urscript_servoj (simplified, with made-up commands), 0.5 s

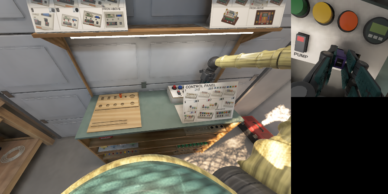R joints 138 58 16 87 -61 -63 11, 725 -635 974, 0 1 -100, -7 -100 -1, 20. Torso joints 668. Base. Head -10 44. Camera 131 -16 1520, 71 -12 -69, -17 -98 0
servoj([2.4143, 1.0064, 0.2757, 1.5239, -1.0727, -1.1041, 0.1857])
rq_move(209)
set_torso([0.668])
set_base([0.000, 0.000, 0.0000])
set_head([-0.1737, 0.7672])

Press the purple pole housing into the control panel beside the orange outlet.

servoj([2.3939, 1.0039, 0.2734, 1.5245, -1.0731, -1.0805, 0.1871])
rq_move(234)
